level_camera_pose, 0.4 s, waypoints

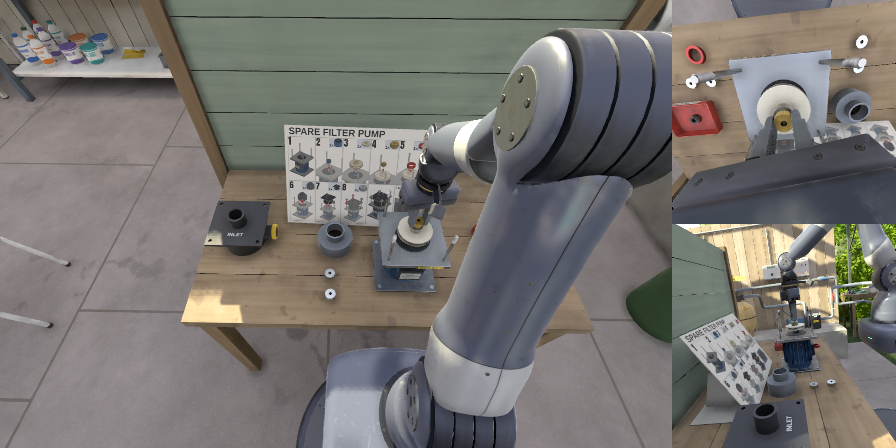R 195 578 430, -1 100 -1, -98 -1 -18, 23. Base. Camera 799, 0 81 59, 100 0 0
R549645357499600499402499482023 B500500500

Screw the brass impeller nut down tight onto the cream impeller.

R549644358500600499416499445034
